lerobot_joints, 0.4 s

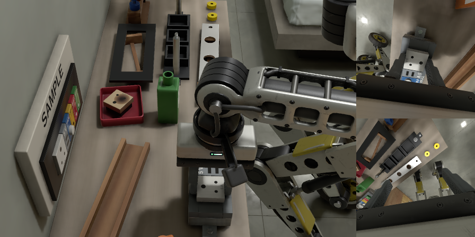R joints 131 -5 -100 64 -47 97 -113, 395 75 265, 0 0 -100, 0 -100 0, 110. L joints 79 132 -80 119 97 -88 -76, 149 538 54, 1 1 -100, 89 45 1, 44. Torso joints 231. Base. Camera 0 932 627, 33 -62 -71, -88 -48 1
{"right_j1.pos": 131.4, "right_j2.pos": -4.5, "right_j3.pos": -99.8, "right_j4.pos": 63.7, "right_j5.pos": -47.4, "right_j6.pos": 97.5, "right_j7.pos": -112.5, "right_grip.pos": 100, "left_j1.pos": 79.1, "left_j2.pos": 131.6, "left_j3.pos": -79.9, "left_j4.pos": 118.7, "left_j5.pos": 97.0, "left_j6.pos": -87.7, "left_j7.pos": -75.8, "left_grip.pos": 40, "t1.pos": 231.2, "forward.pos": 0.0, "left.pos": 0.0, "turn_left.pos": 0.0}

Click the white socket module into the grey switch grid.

{"right_j1.pos": 131.5, "right_j2.pos": -5.0, "right_j3.pos": -99.8, "right_j4.pos": 62.8, "right_j5.pos": -47.4, "right_j6.pos": 98.0, "right_j7.pos": -112.8, "right_grip.pos": 100, "left_j1.pos": 78.8, "left_j2.pos": 131.3, "left_j3.pos": -81.0, "left_j4.pos": 118.6, "left_j5.pos": 96.9, "left_j6.pos": -86.9, "left_j7.pos": -75.9, "left_grip.pos": 30, "t1.pos": 229.5, "forward.pos": 0.0, "left.pos": 0.0, "turn_left.pos": 0.0}
